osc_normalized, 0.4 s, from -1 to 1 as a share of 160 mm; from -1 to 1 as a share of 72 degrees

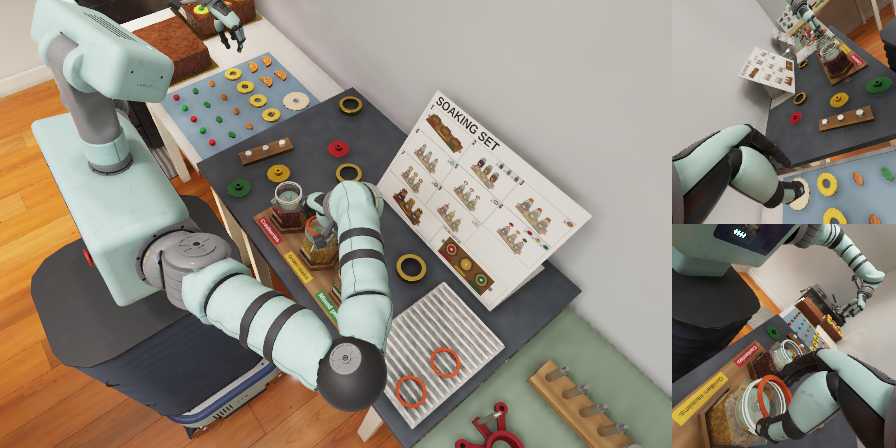R 345 -197 987, 0 0 -100, 1 100 0, 50, tips 13 8 104, 20 72 106, 5 71 106. L 454 354 1052, 0 0 -100, -50 87 0, 11, tips 12 -23 104, 12 -56 106, 6 -36 62. Base. Camera 76 -599 1745, 33 42 -84, 81 -59 2

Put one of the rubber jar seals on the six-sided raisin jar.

[-0.007, -0.005, -0.044, 0.000, 0.000, 0.000, -0.23, 0.000, 0.000, 0.000, 0.000, 0.000, 0.000, 0.000, 0.000, 0.000, 0.000, 0.000, 0.000, 0.000, 0.000, 0.000, 0.73, 0.000, 0.000, 0.000, 0.000, 0.000, 0.000, 0.000, 0.000, 0.000, 0.000, 0.000, 0.000]
